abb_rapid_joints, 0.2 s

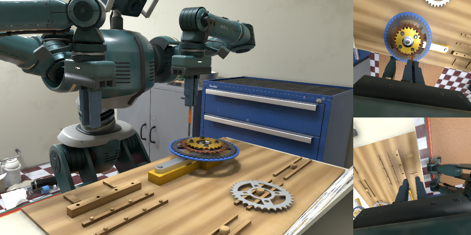R joints 141 72 -125 121 -71 94 136, 354 -317 168, 0 0 -100, -100 1 0, 19. L joints 106 11 -86 97 106 -95 -93, 381 -30 178, 0 0 -100, -1 -100 0, 4. Torso joints 323. Base. Camera 875 -647 321, -64 73 -23, 75 67 4
T_ROB_R: MoveAbsJ [140.5,71.6,-125.2,121.2,-70.8,93.8,136.0], vmax, fine, tool0;
T_ROB_R: g_MoveTo 18.6;
T_ROB_L: MoveAbsJ [106.1,10.8,-85.9,96.6,106.4,-95.0,-93.3], vmax, fine, tool0;
T_ROB_L: g_MoveTo 4.1;
Set_torso [322.7];
Set_base [0.0,0.0,0.0];

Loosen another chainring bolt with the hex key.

T_ROB_L: MoveAbsJ [105.9,10.7,-86.1,96.3,106.1,-94.9,-93.6], vmax, fine, tool0;
T_ROB_L: g_MoveTo 0.3;
Set_base [-0.1,-0.1,0.0];
